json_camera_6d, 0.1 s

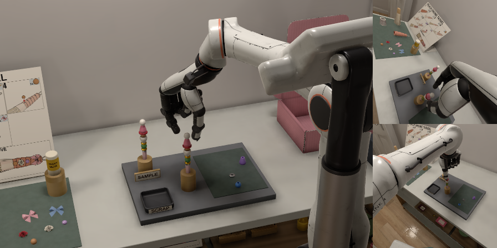R -3 15 1549, 11 88 47, -75 -23 61, 24, tips 21 34 176, 21 99 178, 9 62 105, -14 57 94, -31 56 85. Camera 1016, -3 -85 -52
{"arm": {"position": [-0.003, 0.015, 1.549], "rotation": [-0.648, 0.420, -0.636, -0.754, -0.234, 0.614], "gripper": 0.024, "thumb": [0.021, 0.034, 0.176], "index": [0.021, 0.099, 0.178], "middle": [0.009, 0.062, 0.105], "ring": [-0.014, 0.057, 0.094], "little": [-0.031, 0.056, 0.085]}}

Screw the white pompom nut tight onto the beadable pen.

{"arm": {"position": [-0.003, 0.022, 1.553], "rotation": [-0.438, 0.477, -0.762, -0.892, -0.127, 0.433], "gripper": 0.025, "thumb": [0.021, 0.034, 0.176], "index": [0.021, 0.099, 0.178], "middle": [0.009, 0.062, 0.105], "ring": [-0.015, 0.057, 0.094], "little": [-0.030, 0.056, 0.085]}}
